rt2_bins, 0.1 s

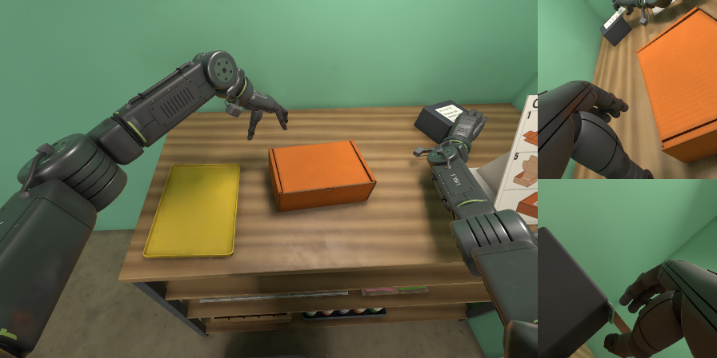R 694 -614 78, 53 -71 -46, 48 -20 86, 33, tips 12 16 105, 17 62 105, 3 62 106, -11 63 103, -23 65 91. L 630 -28 137, 2 -5 -100, -35 94 -5, 81, tips 13 9 104, 18 -86 105, 3 -88 105, -10 -89 102, -23 -87 86. Base. Head -3 49. Camera 132 -6 531, 65 -3 -76, -5 -100 0

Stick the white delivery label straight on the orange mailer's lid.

0 128 128 128 128 128 128 150 128 128 128 128 128 128 128 128 128 128 128 128 128 128 128 128 128 128 128 128 128 0 128 128 128 128 128 128 128 128 128 128 128 128 128 128 128 128 128 128 128 128
